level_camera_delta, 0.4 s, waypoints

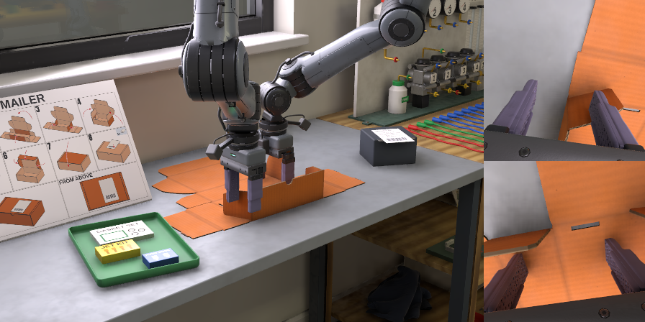R 69 644 1727, 0 100 0, 61 0 -79, 94. L -4 597 1479, 0 100 0, -62 0 79, 64. Base. Camera 659, 0 32 95, 100 1 0

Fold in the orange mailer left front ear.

R504510494500500500501 L537499541500501500460 B500500500
